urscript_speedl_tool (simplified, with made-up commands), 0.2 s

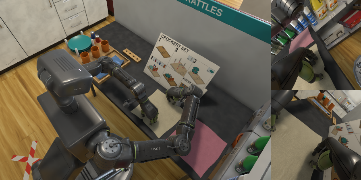R 224 939 567, -1 100 0, -68 -1 73, 25, tips 15 20 124, 20 49 122, 4 71 124, -13 62 121, -28 64 110. L 73 939 434, 1 100 -1, -69 1 73, 45, tips 15 -10 124, 20 -76 126, 4 -63 125, -13 -57 121, -28 -61 109. Base. Camera 1753, 0 82 57, 100 0 0

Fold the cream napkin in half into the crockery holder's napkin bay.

right: speedl(in_tool([0.000, 0.002, 0.000, 0.00, 0.00, 0.00]), a=5)
right: rq_move(239)
right: set_thumb([0.000, 0.018, -0.005])
right: set_index([0.000, -0.015, 0.001])
right: set_middle([0.000, -0.014, 0.000])
right: set_ring([0.000, -0.018, 0.000])
right: set_little([0.000, -0.017, 0.000])
left: speedl(in_tool([0.001, 0.004, -0.002, 0.01, 0.01, 0.00]), a=5)
left: rq_move(211)
left: set_thumb([0.004, -0.059, -0.012])
left: set_index([0.000, 0.033, -0.007])
left: set_middle([0.000, 0.015, -0.006])
left: set_ring([0.000, 0.005, 0.001])
left: set_little([0.004, 0.007, 0.001])
set_base([0.000, 0.001, 0.01])
